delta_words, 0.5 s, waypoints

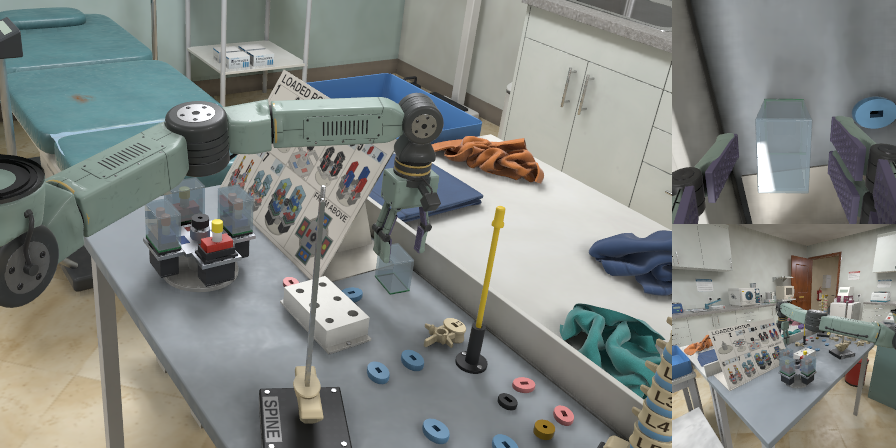R 176 698 1214, 0 100 0, -92 0 -40, 64. Base. Camera 788, 4 48 88, 100 -8 0

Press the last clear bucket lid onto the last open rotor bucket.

R left 1 down 26 away 2 tipaway 0 close 15 B500500500
